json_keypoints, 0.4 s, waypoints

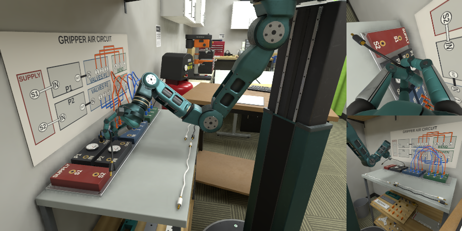R 606 -113 1019, 77 -11 -63, 15 -93 34, 10, tips 0 29 106, -1 0 144, -9 5 150. Base. Camera 589 578 1350, -29 -89 -36, -95 31 0
{"arm": {"points": [514.5, -99.9, 1095.2, 604.1, -98.9, 1013.9, 608.6, -127.2, 1024.2], "thumb": [0.0, 29.4, 106.0], "index": [-0.7, -0.4, 144.5], "middle": [-9.0, 5.2, 149.6]}, "base": [0.0, 0.0, 0.000]}

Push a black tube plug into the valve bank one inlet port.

{"arm": {"points": [488.1, -81.9, 1044.7, 576.6, -85.9, 962.3, 583.8, -111.7, 976.9], "thumb": [0.0, 29.2, 104.6], "index": [-4.5, -2.6, 141.2], "middle": [4.1, -2.5, 141.2]}, "base": [0.1, 0.0, -0.001]}
